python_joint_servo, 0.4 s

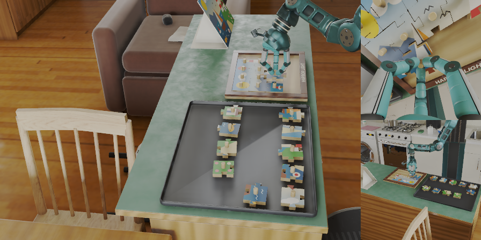R joints 61 22 77 39 -90 105, 350 -352 58, 0 0 -100, -95 -30 0, 7, tips 0 -12 152, 11 6 151, -10 6 152. Torso joints 748. Base. Camera 618 1096 879, 5 -82 -57, -100 0 -7
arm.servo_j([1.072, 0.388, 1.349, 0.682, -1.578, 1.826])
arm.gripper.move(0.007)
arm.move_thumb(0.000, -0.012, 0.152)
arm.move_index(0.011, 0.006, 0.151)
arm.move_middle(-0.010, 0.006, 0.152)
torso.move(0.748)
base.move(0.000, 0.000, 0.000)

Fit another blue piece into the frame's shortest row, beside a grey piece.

arm.servo_j([1.071, 0.389, 1.311, 0.683, -1.554, 1.797])
arm.gripper.move(0.000)
arm.move_thumb(0.000, -0.005, 0.149)
arm.move_index(0.002, 0.001, 0.147)
arm.move_middle(-0.001, 0.000, 0.147)
